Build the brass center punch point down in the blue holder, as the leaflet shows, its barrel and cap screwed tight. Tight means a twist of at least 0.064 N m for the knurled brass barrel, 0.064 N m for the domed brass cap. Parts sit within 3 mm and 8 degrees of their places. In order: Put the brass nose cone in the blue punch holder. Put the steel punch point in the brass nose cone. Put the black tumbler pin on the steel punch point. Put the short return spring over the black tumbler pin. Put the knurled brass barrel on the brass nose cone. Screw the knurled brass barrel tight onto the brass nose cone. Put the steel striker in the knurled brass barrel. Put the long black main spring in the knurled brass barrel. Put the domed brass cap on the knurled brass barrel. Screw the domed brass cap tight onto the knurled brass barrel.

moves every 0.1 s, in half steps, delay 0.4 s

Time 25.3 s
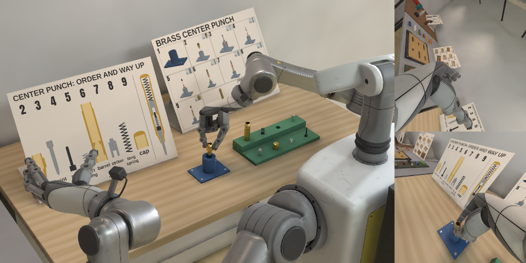C533 R508747619484593466410500543004t516535634i517563635m507548568r489546560e621725644 L434679505478492597597487521104t509510633i525388635m506387635r489387631e481751413

Rt501517495
Rt501517495
Rt501517495
Rt501517495
Rt500509497i501491497
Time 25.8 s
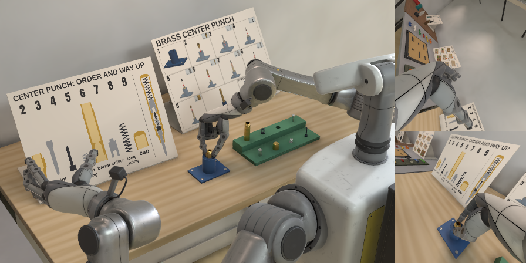C533 R508753619484593466410500543004t516535634i517563635m507548568r489546560e621729642 L434679505478493597597487521104t509510633i525388635m506387635r489387631e481751413

Rt500500499i500499500
Rt500499500i500501500
hold
Rt500499500i500501499
Ri500501500
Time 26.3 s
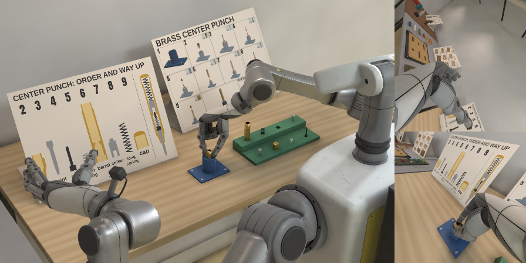C533 R508753619484593466410500543004t516535634i517563636m507548568r489546560e621729642 L434679505478493597597487521104t509510633i525388635m506387635r489387631e481751413

Rt499495500i499505500m500500501
Rt499495500i499508500m500498504r500498505
R504488502t499496500i499509499m500499507r500499506
R506472507499502502500t500499500i500504500m500499505r500500507
R520456519497508503500t500501500i500500501m500500503r500499506
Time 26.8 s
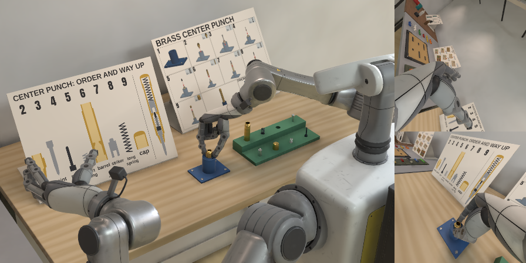C533 R508753619484593466410500543008t516533634i517565635m507548568r489546560e621729642 L434679505478493597597487521104t509510633i525388635m506387635r489387631e481751413

R543448533492516503500i500498500m500500502
R568452550489526506500i500498500m500500502r500498503
R586466559487534510500m500500502
R595482563485540511500m500500502r500500501
R599492565484542513500m500500502
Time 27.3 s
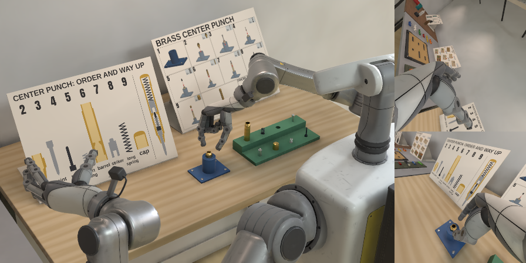C533 R510746622482592465411500546015t515529634i516573636m507547574r489544569e623727643 L434680505478492597597487521104t509510633i525388635m506387635r489387631e481751413

R599498565485546515500m500500502e620506467
R599502563486548518500m499500502
R598506560486548518500m499500502
R599510559488548519500m500501502
R597512558490548520500
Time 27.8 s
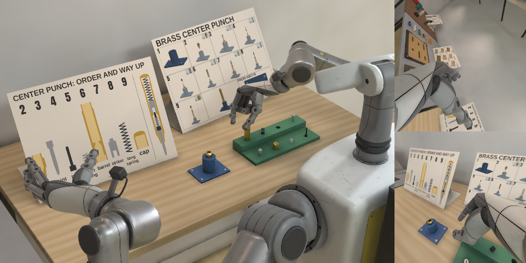C533 R532740638461585464432500573014t515529634i516572636m507546577r489543571e649723642 L435679505478492597597487521104t509510633i525388635m506387635r489387631e481751413

R597514558493548521500m500501501
R595516557496546520500e584492439
R593518558497542518500e570504440
R585520555498536516500e557508446
R575520549499530513500
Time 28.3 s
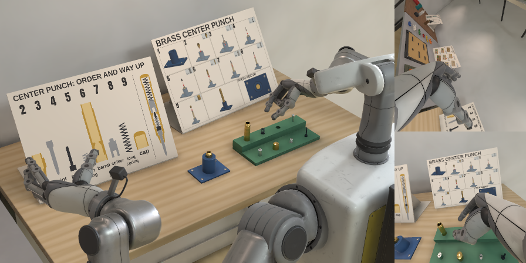C533 R556741655434572479469500595014t515529634i516572636m507547580r489543571e680722629 L435679505478492597597487521104t509510633i525388635m506387635r489387631e481751413

R556518536501522509500
R535514525501514507500
R518510514501508503500
R508506508
R502502501500502500500
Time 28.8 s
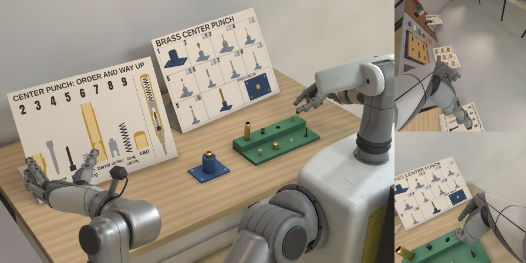C533 R578746669421561501501500600014t515529634i516572636m507547580r489543571e698721614 L435679505478492597597488521104t509510633i525388635m506387635r489387631e481751413

R500500500
hold
R503500499
hold
hold
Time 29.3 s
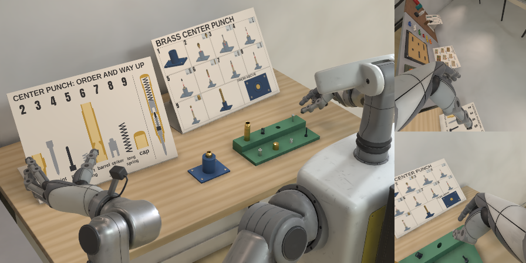C533 R581748672419559505506500600014t515529634i516572636m507547580r489543571e700723611 L435679505478493597597487521104t509510633i525388635m506387635r489387631e481751413

hold
R492510499
R484522498
R477530499
R477530499
R483524499
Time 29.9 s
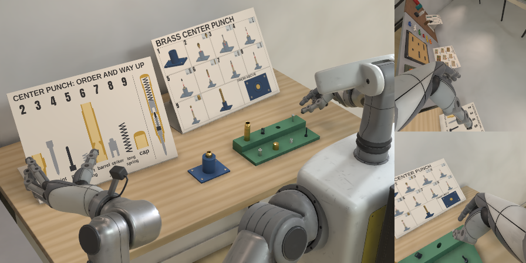C533 R581748673419559505506500600014t515529634i516572636m507547580r489543571e700723611 L435679505478493597597487521104t509510633i525388635m506387635r489387631e481751413

R490516498
R494508500
R496504498
hold
R501500498
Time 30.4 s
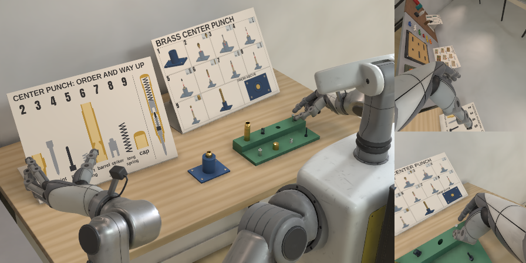C533 R576755673419559505506500600014t515529634i516572636m507547580r489543571e696732612 L435679505478493597597487521104t509510633i525388635m506387635r489387631e481751413

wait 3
Rt501503500i500496500
Rt501505500i500494500
Ri500494500
Rt501504500i501494500
Rt501504500i501494500
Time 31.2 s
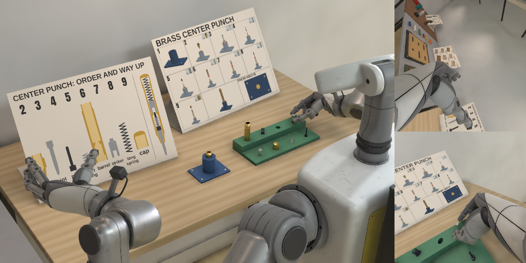C533 R575757673419559505506500600014t515529634i516572636m507547580r489543571e694733613 L435679505478493597597487521104t509510633i525388635m506387635r489387631e481751413

Ri501494500
Rt500504500i500494500
Rt500504500i500494499
hold
Rt500502499m500500499r500500499
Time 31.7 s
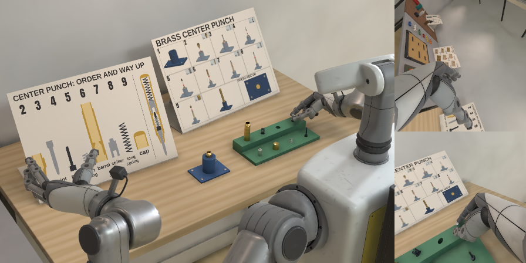C533 R575757673419559505506500600002t516536634i517563636m507547580r489543571e694733613 L435679505478493597597487521104t509510633i525388635m506387635r489387631e481751413

Rm500500498r500500498
Rm500500497r500500497
R501488498t500503499m500500497
R501472498
R499454497
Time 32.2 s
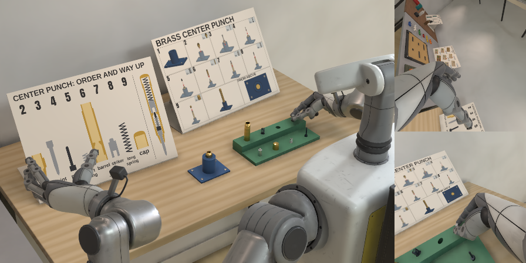C533 R575757673420559505506500600000t516537635i517559636m507547580r489544571e694733613 L435679505478493597597487521104t509510633i525388635m506387635r489387631e481751413

R496444494500498500500
R479438483502492501500
R457440463500486500500
R435446447499480502500
R427456441499478502500
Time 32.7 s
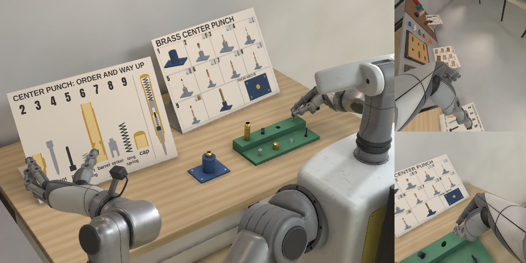C533 R575750673420559505506500600000t516537634i517559636m507547576r489544568e695731614 L435679505478493597597487521104t509510633i525388635m506387635r489387631e481751413

R422466437500476500500
R420472436500474500500
R418476436500472500500
R419482434500472500500
R419486434499472502500
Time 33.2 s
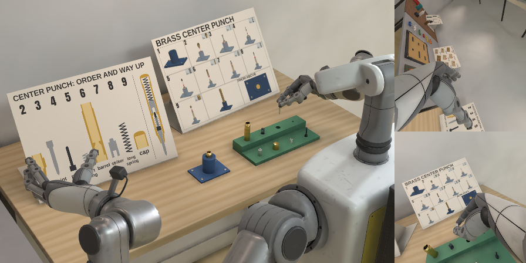C533 R560737661419559493492500600000t516537634i517559636m507547576r489544568e688726621 L435679505478493597597487521104t509510633i525388635m506387635r489387631e481751413

R419488434499472502500
R417492435500472500500e414528529
R417496435500472500500
R418502436499474502500
R419506434499476502500
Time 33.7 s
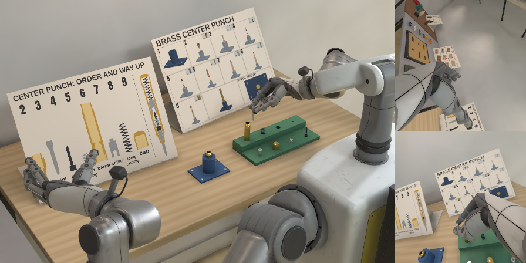C533 R539733644423559474468500595000t516537634i517559636m507547576r489544568e671730632 L435679505478493597597487521104t509510633i525388635m506387635r489387631e481751413

R426512439499480502500
R439518449500484500500
R458522465500490500500
R476522479500494500500
R491516490
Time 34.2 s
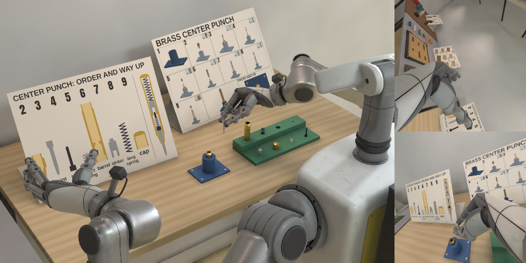C533 R517733626432559457447500585000t516537634i517559636m507547576r489544568e648736638 L435679505478493597597487521104t509510633i525388635m506387635r489387631e481751413

R500510496501498503500
R503504499
hold
hold
hold
